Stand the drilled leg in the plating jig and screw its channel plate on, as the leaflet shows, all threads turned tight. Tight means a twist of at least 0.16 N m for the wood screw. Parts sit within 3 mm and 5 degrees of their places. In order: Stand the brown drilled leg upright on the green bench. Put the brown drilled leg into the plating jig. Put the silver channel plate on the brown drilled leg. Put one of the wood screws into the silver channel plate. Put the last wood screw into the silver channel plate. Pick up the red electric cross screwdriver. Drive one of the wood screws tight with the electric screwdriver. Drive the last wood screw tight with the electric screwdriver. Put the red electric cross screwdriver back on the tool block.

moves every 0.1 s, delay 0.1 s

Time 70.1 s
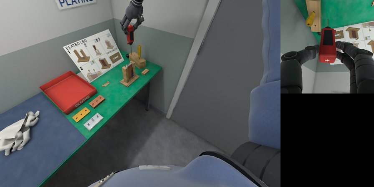C549 R484566450472588539419500442036t500471676i515530678m485530678e599486358

R491482447e511487489
R492482447498499500500e511488489
R492482448498498500500e510489489
R492482448499498500500e509489489
R493488454e507492492
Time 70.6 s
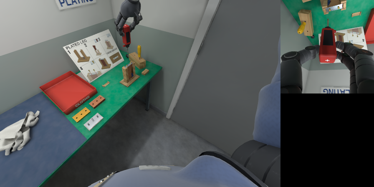C549 R480558423471588538420500440036t500471676i515530678m485530678e605478351

R494498464499499500500e505497496
R496504478
R497503490
hold
hold
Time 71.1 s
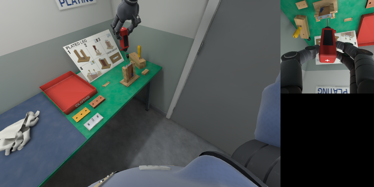C549 R478558410470588538421500439036t500471676i515530678m485530678e607476349

hold
R499503497
R498508497
R498510498
R498507499
